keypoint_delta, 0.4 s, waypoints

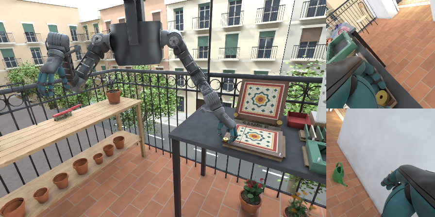R -461 159 694, 0 100 0, -8 0 -100, 96, tips 15 -12 123, 21 106 124, 4 106 125, -13 107 122. L 307 490 762, 0 100 0, -69 0 73, 34, tips 15 -23 124, 24 -71 125, 6 -72 125, -10 -40 66. Base. Camera 533, -2 36 93, 100 6 0

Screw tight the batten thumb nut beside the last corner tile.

R500500499 L502500498489501452512501547t500500500i500500500m500499500r500500500 B500500500
